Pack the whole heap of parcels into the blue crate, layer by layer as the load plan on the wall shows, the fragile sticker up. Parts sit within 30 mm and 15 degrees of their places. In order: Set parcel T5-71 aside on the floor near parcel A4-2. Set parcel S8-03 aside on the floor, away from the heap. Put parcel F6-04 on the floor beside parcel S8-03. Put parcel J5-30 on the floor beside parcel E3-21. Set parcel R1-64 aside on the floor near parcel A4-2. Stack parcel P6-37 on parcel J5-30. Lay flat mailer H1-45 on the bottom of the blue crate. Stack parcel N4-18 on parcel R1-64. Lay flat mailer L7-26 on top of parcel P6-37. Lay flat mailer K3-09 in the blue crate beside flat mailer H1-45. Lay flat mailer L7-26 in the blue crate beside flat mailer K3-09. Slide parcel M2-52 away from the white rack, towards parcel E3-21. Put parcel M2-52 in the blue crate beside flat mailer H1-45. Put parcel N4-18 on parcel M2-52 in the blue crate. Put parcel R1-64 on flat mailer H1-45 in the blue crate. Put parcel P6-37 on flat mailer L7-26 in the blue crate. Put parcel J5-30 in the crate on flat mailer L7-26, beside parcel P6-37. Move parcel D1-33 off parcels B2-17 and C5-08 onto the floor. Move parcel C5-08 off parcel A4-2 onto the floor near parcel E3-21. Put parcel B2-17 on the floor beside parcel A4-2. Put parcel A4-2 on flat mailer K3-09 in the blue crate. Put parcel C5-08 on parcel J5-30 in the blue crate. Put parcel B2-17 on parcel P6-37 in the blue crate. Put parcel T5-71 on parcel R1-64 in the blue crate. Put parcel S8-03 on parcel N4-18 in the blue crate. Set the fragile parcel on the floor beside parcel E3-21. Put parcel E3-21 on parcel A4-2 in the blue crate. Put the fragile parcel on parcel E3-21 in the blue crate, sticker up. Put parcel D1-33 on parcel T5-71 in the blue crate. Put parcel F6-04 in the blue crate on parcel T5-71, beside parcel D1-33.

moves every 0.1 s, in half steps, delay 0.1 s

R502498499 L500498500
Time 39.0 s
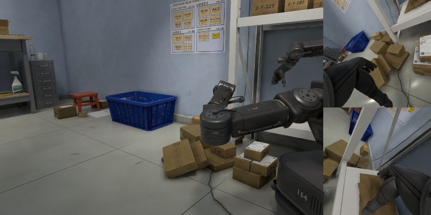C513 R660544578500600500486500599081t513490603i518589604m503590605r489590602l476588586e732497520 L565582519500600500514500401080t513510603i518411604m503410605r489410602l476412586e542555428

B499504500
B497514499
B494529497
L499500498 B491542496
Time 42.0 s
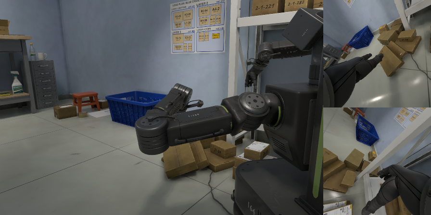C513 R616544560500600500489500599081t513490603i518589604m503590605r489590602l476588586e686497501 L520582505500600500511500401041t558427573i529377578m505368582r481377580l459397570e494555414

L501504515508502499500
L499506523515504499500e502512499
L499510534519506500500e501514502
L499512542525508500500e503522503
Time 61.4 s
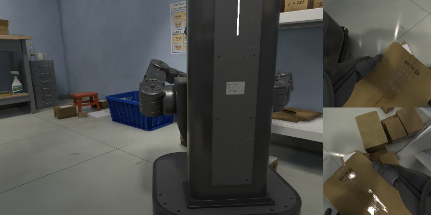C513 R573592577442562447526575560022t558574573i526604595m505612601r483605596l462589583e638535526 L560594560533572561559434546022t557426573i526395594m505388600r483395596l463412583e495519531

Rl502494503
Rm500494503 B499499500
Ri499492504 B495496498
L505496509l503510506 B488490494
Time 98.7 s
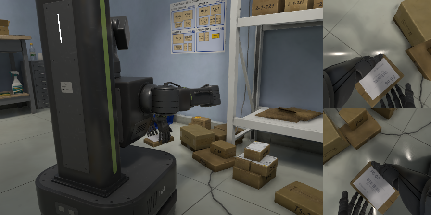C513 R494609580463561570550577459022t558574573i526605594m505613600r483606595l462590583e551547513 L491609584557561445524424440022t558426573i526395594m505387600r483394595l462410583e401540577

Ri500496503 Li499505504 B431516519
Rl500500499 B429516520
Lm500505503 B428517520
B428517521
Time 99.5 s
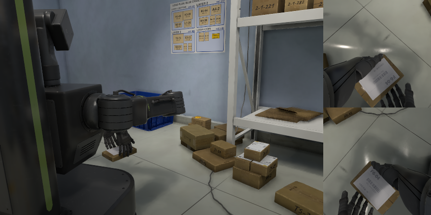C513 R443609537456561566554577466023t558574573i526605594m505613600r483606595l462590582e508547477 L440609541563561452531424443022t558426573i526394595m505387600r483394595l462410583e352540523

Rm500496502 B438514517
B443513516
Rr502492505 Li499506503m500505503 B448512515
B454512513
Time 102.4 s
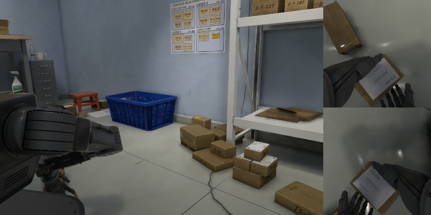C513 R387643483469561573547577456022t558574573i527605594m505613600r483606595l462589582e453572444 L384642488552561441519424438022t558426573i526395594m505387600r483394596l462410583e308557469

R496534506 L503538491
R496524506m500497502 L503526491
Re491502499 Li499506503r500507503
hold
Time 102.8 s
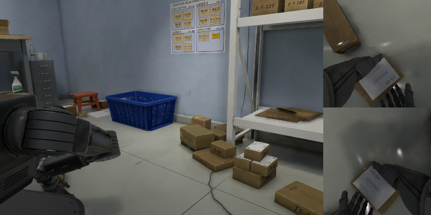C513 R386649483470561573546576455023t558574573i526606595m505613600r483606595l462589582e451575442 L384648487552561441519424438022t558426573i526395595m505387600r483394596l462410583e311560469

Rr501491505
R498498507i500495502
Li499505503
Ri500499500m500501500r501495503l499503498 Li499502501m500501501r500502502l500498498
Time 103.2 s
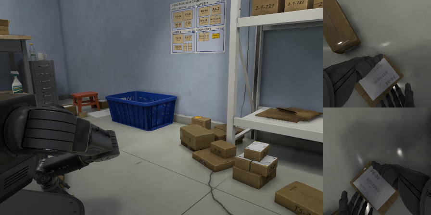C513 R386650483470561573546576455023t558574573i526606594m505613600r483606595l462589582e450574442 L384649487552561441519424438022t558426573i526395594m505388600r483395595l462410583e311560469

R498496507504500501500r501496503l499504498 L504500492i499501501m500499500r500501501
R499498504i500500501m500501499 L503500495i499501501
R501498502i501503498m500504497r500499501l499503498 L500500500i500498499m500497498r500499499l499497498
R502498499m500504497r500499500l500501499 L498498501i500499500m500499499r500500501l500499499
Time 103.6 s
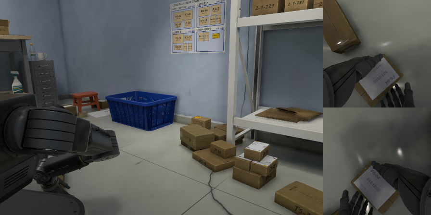C513 R386650483470561573546577455024t558574573i526607593m505615599r483608595l461593580e450574443 L384649487552561440519424438024t558426573i526393593m505385599r483392594l462408581e311560469

Ri501506495m500506495r500503497l499503497 L497498503497500499500i501496497m500494495r499495497l499496497
R503496497r500504497l500502498 L496496506i501496496r499495496
R503484497m500504497r500505496 L497484505i501496496
R501468497m500503497r500504497 L499468503
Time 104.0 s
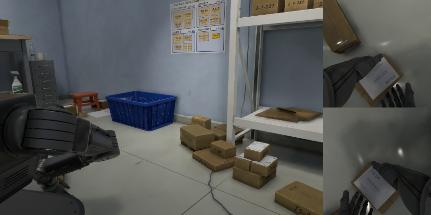C513 R386649483469560574546577456029t558574573i527612589m505619595r482610592l461596578e450574442 L384649488552560440519423439029t558426573i527389591m505380595r482388592l461405578e311561469

R500436500m500501499 L500436500r500499499
R500408500e517436526 L500408500
R500384500m500499501e514406535 L500384500
R501374497m500499501e508372542 L502374499
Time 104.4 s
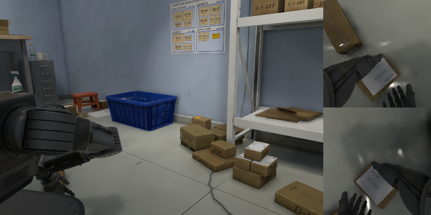C513 R386642483469560574546577456031t558574573i528613588m505622592r482614589l461596578e453570444 L383642488553560440519423439030t558426573i527387588m505379593r482386589l461404577e308557469

R515386487501496496500e513368533 L511384490503498497500
R531404473503492491500e518384521 L524404477506494494500
R557430451505484484500e527390510 L543430458511486490500
R581450433508480478500e538406500 L561450442516480486500
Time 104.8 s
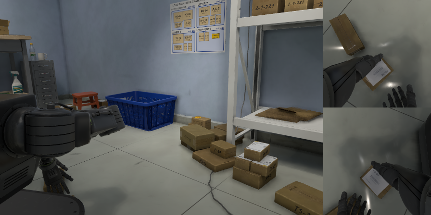C513 R388624481469560574548577458031t558574573i528613588m505621593r482614589l461596578e455552450 L385624487554560441519423438030t558426573i527387588m505379593r482386589l461404577e303547469

R598464421510476473500e554420492 L571462430521476482500
R604470414512476473500e552438487 L576468426523476482500
R591478425509478478500e540444487 L567474435520478483500
R569482443507484483500e520446491 L551480451515482487500
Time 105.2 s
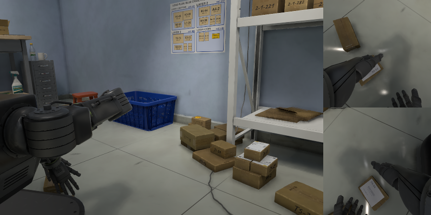C513 R401617470468560573561572468031t558574573i528613588m505621593r482614589l461596578e462539449 L394618478564562454520429433030t558426573i527387588m505379593r482386589l461404577e303545469

R543490464504490488500e503458497 L532486468
R523494482 L518492484504494494500
hold
hold
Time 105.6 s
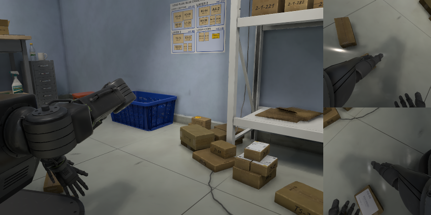C513 R409615463467560573569568475031t558574573i528613588m505621593r482614589l461596578e464532448 L401615472571560463522432430030t558426573i527387588m505379593r482386589l461404577e305547470

hold
hold
hold
B503497499
B511490496
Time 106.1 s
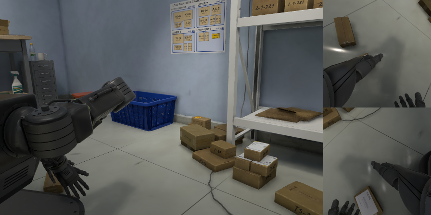C513 R410615463467560573569568475031t558574573i528613588m505621593r482614589l461596578e464531448 L402615472571560464521432430030t558426573i527387588m505379593r482386589l461404577e305547470

B521480493
B530472490
B536466488
B542461486
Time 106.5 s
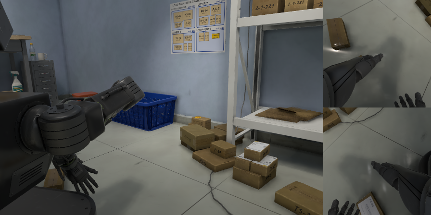C513 R420615468469560573569568474031t558574573i528613588m505621593r482614589l461596578e474531452 L412615477571560462520432430030t558426573i527387588m505379593r482386589l461404577e315547477

B546457484
B549454483
B549453483
B548455484
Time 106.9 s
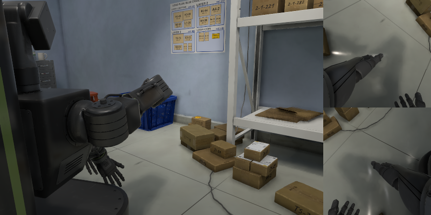C513 R446615480472560575567568471031t558574573i528613588m505621593r482614589l461596578e499531462 L438615490569560459517432429030t558426573i527387588m505379593r482386589l461404577e342547493

B545458485
B540462486
B534468488
B526475491
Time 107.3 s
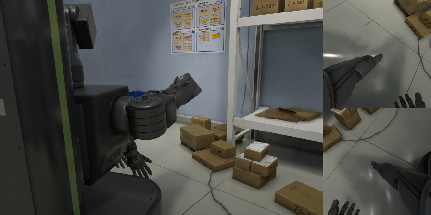C513 R473615491475560576566568468031t558574573i528613588m505621593r482614589l461596578e525531470 L466615501567560456514432428030t558426573i527387588m505379593r482386589l461404577e369547509

B518483494
B509492497
B505497498
B508495498
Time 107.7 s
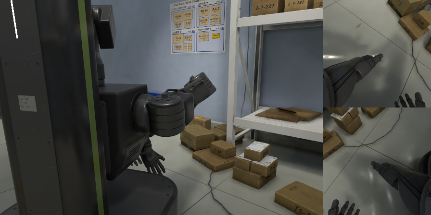C513 R485615496476560576565568467031t558574573i528613588m505621593r482614589l461596578e537531474 L478615506566560455513432428030t558426573i527387588m505379593r482386589l461404577e382547515

B517490497
B527484496
B535480494
B542476492
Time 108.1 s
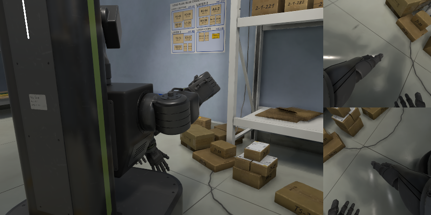C513 R491615500477560577565568466031t558574573i528613588m505621593r482614589l461596578e543531478 L484615510566560454512432428030t558426573i527387588m505379593r482386589l461404577e388547520

B548472491
B553469491
B556466490
B559465489
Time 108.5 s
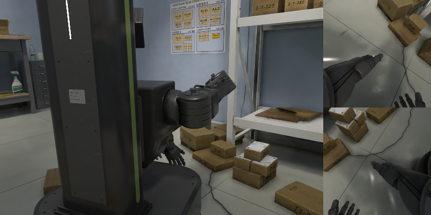C513 R511615513479560577564568464031t558574573i528613588m505621593r482614589l461596578e562531489 L504615523565560453510432428030t558426573i527387588m505379593r482386589l461404577e409547536

B561463489
B562463489
B561464489
B559466489
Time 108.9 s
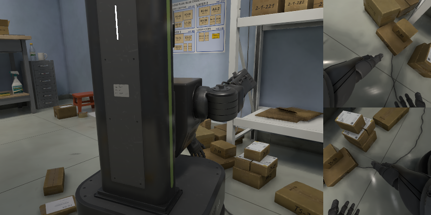C513 R538615528482560578563568462031t558574573i528613588m505621593r482614589l461596578e588531503 L531615539563560451508432427030t558426573i527387588m505379593r482386589l461404577e436547555

B555467490
B551470491
B545473492
B539477493
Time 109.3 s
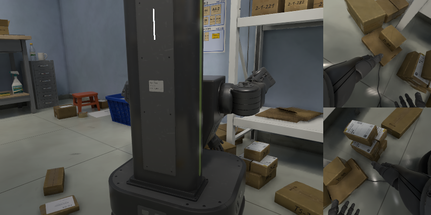C513 R563615542484560578562568461031t558574573i528613588m505621593r482614589l461596578e612531516 L557615553561560449506432427030t558426573i527387588m505379593r482386589l461404577e462547572

B532481494
B524486496
B515491497
B507496499
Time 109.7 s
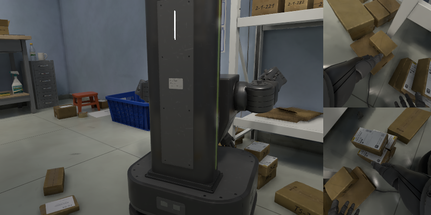C513 R578615550485560579561568460031t558574573i528613588m505621593r482614589l461596578e627531523 L572615561561560448504432427030t558426573i527387588m505379593r482386589l461404577e478547582

hold
hold
hold
hold
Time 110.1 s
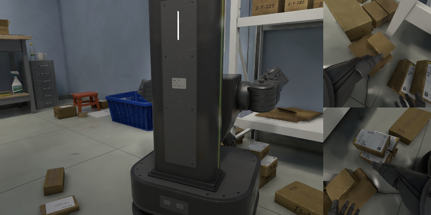C513 R580615551485560579561568460031t558574573i528613588m505621593r482614589l461596578e629531524 L574615562561560448504432427030t558426573i527387588m505379593r482386589l461404577e479547583

R503498509 L503498509
R508498525 L508498525
R517498551 L517498551
R526500578 L526500578
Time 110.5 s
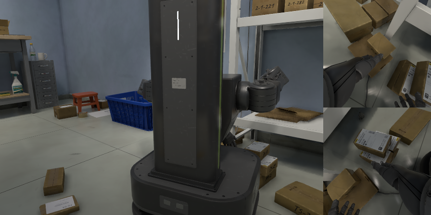C513 R581615553486560579561568459031t558574573i528613588m505621593r482614589l461596578e629531524 L575615564561560448504432427030t558426573i527387588m505379593r482386589l461404577e480547583

R536498600 L534500600
R541498615503500501500e518514490 L541498615
R543498623e515524493 L543498623
R544498624e516540492 L544496624
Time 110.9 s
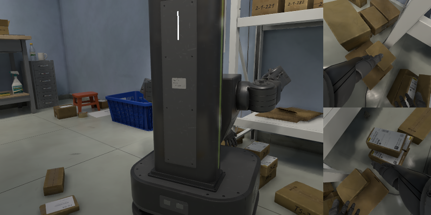C513 R586615569485560579561568459031t558574573i528613588m505621593r482614589l461596578e631530523 L580615579560560447504432427030t558426573i527387588m505379593r482386589l461404577e483545584

R545498620e508538497 L543498623
R541498611e501542502 L540498613
R534496590 L532498590
R525498563e499536503 L522498564e531512498
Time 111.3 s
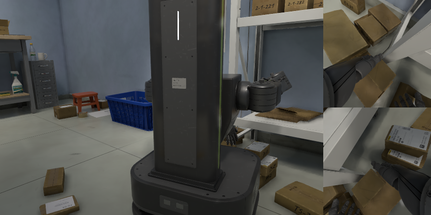C513 R592615587485560579561568460031t558574573i528613588m505621593r482614589l461596578e632536522 L587615597560560447504432427030t558426573i527387588m505379593r482386589l461404577e491546584

R515498537e499526498 L512498536e521508499
Le513504500
L502498506500500500500
hold
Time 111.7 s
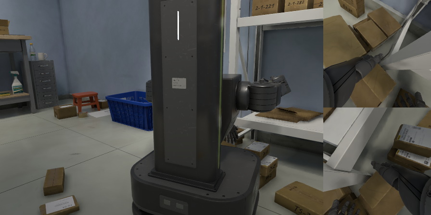C513 R595615593485560579561568460031t558574573i528613588m505621593r482614589l461596578e632540522 L589615604560560447504432427030t558426573i527387588m505379593r482386589l461404577e495548584

hold
hold
R502524499500502500500 L502524499
R502546499 L502546499
R501560497 L502560499502500499500
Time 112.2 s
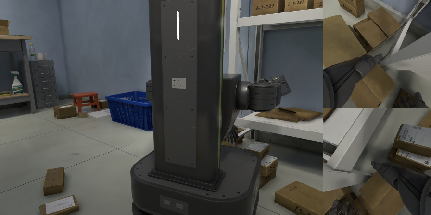C513 R595616593485559579561569460031t558574573i528613588m505621593r482614589l461596578e632541522 L589616604560560447504432427030t558426573i527387588m505379593r482386589l461404577e496548584

R499558498 L500558500
R499556498e490546501 L500556500
R499558498499500498500e491558497 L500558500
R499556498e492558494 L500556500
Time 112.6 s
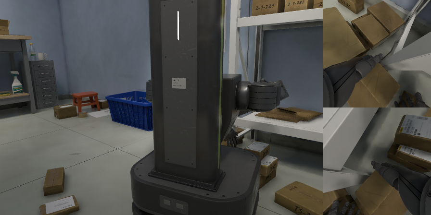C513 R595625593486560579560568459031t558574573i528613588m505621593r482614589l461596578e630547523 L589625604561560447503432427030t558426573i527387588m505379593r482386589l461404577e498553583

R499550498i500499501 L500550500i500500501
R500536500500500500500 L499536498
R501522502i500498502m500497502r500497502l500498502 L501522497i500503503m500503502r501502502l500502502
R497510505i500499500m500499501r500499501l500499500 L502510493i500501501m500504504r501504503l501504503
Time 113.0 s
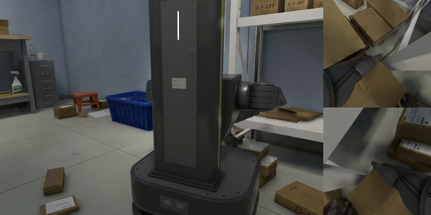C513 R595633593486560579561568459031t558574573i527613589m505621593r482614589l461596578e629554522 L589633604561560447503432427031t558426573i527386588m505379593r482386589l461404577e500558582

R494504508i500498502m500497503r500497502l500498501 L504504492i500503501m500506504r501504503
R492500509i499495504m500493505r500494505l501497502 L505500490i500501500m500506504r500505503l501504503
R494500508t499500500i499491506m500490507r501491506l502493505 L505498490i500502501m500505503r500505503l501503503
R496498506i499492505m500491506r501490506l502493505 L506498492m500501501r500501501l500501501
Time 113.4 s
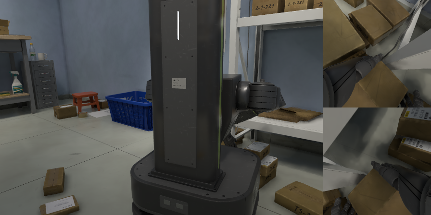C513 R594634594486560579561568459027t558574573i527610591m505617597r482610592l461594579e628556523 L589635603561560448504432427026t558426573i527390591m505385598r483390593l462408581e501559582

Rt499501499i499492505m500490506l502493505 L504498492i500502502m500503502r500501501l501502501
Rt501499500i499499501m500499500r500499501l500499501 Li499503502m500506504r501504503l501504502
Lt499500500i499506504m501509506r501507505l502506504
R497498505t501499500 Li499508505m501512507r501510506l502508505
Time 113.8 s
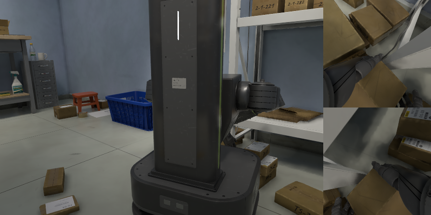C513 R594635594487561578561567458021t557574572i527605595m505612601r483605596l462589583e627556523 L589634603560561448504433426026t558426573i527390591m504384598r482390593l462407580e501559582

Ri499497501l501498501 Lt499499500i499505504m500510505r501507504l501506504
Ri499496502r500497502l501496502 Lt497498499i499506504m500507504r501506503l501505503
Ri499495503m500497502r501496502l501495503 Lt501501500i499501500m500499499r500499500l500500501
R497492505i499494504m500496503r501495503 L506492492l500499500
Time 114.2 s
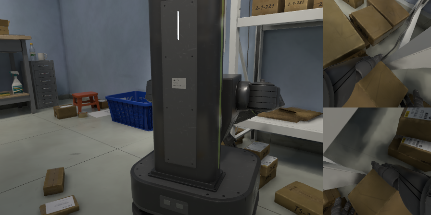C513 R594635594487561578561567458025t557573573i526608592m505615598r483609594l462592581e627556523 L589634603560561448504433426020t556425573i527395595m505389601r483395596l462411583e501559582

R497478505m500496503l501495504 L506480492m500499499
R497458505i499494504m500496503r501495503 L504460494m500501501r500502501
R497432505l502495503 L504432494i499504503r500504502
R497408505 L504408494m500503502l501504502
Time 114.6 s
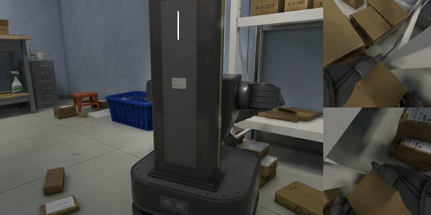C513 R594633594487561578561567458024t558573573i526606594m505613600r483606595l462590582e628555523 L590632603560561448504433426025t558427573i526392592m505385598r483391594l461407581e500557582

R496388506i499495503 L504388492i499505504r501505502e481438513
R497376505 L504376492i500506504m500504503r501505503l502506503
R496370506m500497501e518420496 L504372492r501505503l502506503
R496366506e511404494 L506370492i499506504m501504503r501505503e483458506
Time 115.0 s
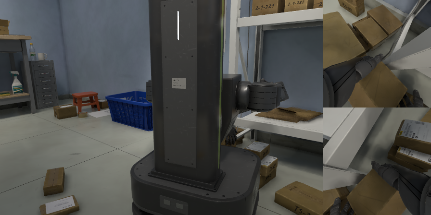C513 R594618594487561578561567458023t558573573i526605594m505612600r483606595l462589583e631546522 L589618603560561449505433426024t558427573i526393593m504386599r483393594l462409581e497549584

R496362506e506394492 L506364492r501505503l501506503e480438504
R496358506l501496503e497384491 L505360490i499506504m501504502e485434499
R496356506e495388485 L505356490l501506504e489428497
R496356506e487384479 L505356490r501505503e491434497
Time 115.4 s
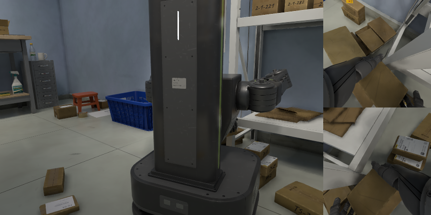C513 R594598594487561578561567458023t558573573i526606594m505612600r483606595l462589583e633530521 L589598603560561449505433426023t558427573i527394594m505387600r483394595l462410582e493539585

R496354506i499494504e485392475 L505356490i499506503e494438494
R496356506e480390471 L505356490m500503502
R495360504505496503500e480400467 L502362487495500497500
R494374500505492503500i499493504e482410464 L501374483495494497500r500504503
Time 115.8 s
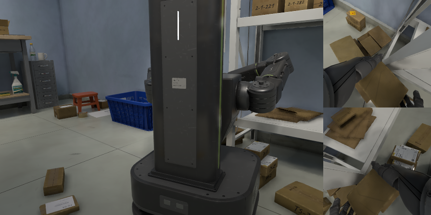C513 R594577594487561578561567458023t558573573i526606594m505612600r483606595l462590583e631513518 L589576603560561449505433426022t558427573i527395595m505388600r483395595l462411582e491528584

R489398493505482503500e493428460 L493402473497484497500
R487426487504470501500m500498502l502495503e508452461 L485428463497472497500
R483454480503458501500r500496503e523476463 L480456454497460497500m500503501
R482472477503452503500i499493504l502494503 L476474447497454497500
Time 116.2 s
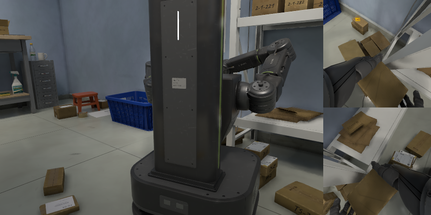C513 R594560593481561577564567462023t558573573i527606594m505612600r483606595l462590583e629500512 L588560601564561453510433426022t558427573i527395594m505388600r483394596l462411582e489520582

R481482475503448503500m500497502 L475484443497450497500l502505504
R479486475505446503500i499492504 L475488443497448497500i499506503
R479488475503446503500 L476488443497448497500l502506504
R477488476503446503500i498492504r500495502 L477490444497448497500r501505503
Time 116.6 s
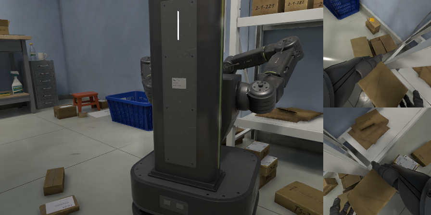C513 R591557588463562569572567479023t558573573i527606594m505613600r483606596l463590583e635500506 L583557595574561471528433431023t558427573i526395594m505388600r483394596l462410583e483515580

R475488477504446505500l501494503 L479490444497448497500
R475488477504444505500 L480490446497448497500m500502502
R473490477502444506500 L482490445499448496500l502507503e511452482
R473488477502444506500 L484488446499446496500e520440477
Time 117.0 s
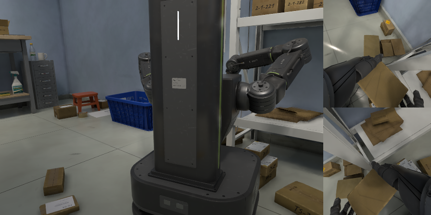C513 R588555584445562556575567500023t558573573i526605594m505612600r483605595l462589583e641502502 L579555588579561493546433442023t558427573i526395594m505388600r483394596l462410583e481510578

R471488478502446506500 L485488448499446496500i498506504m500503502e527428468
R471490478502446506500 L485488450498446494500e533418459
R470490479501446504500 L486490452498448494500r501506503e538414451
R468490479502446506500r501496503 L487490454501446496500l502507504e544416447
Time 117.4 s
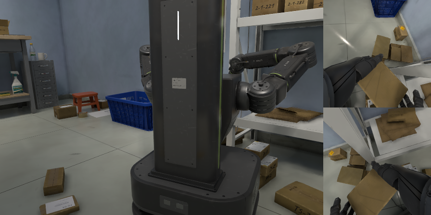C513 R585554580431562538571567521023t558573573i526605594m505612600r483606595l462589582e645506499 L575554581578561515561433457023t558427573i526394594m504387600r483394595l462410582e484500573

R468490479502444506500i499492505 L487490454501446496500i499507505e548418442
R468490479502444506500 L487490456501446496500r501506503e549430444
R465490478502444506500m500496501r501495503 L490488457501446496500e550434441
R465490478499446504500 L490488459501446496500i499508504l502507504e551440439
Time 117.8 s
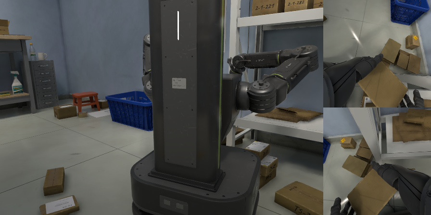C513 R582552576423561518563567540023t558573573i526606594m505613600r483606595l462589582e647509499 L572553575571561536570433475023t558427573i526394595m504387600r483394595l463411582e490487565

R463490479499448504500i499491505 L491490461501448496500m501503502e550448443
R466490480499452504500m500497502 L493490466503452495500
R469494483499462504500 L496492474503462495500
R475496487499472504500l501494504 L499494484503474495500
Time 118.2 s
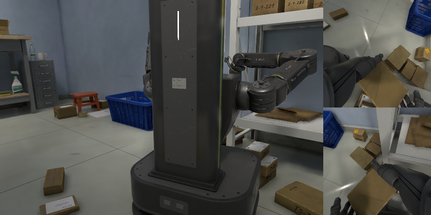C513 R578551573421562496550567555023t558573573i527606594m505612599r483606596l462589582e647512501 L568551569558561554575434495022t558427573i526395595m505388600r483395595l463411583e497478556

R482498489i498490505 Lr501505503
Rm500497503r501495503 Ll501507504
R487500494497496505500
Rl502494503 Lm500503501
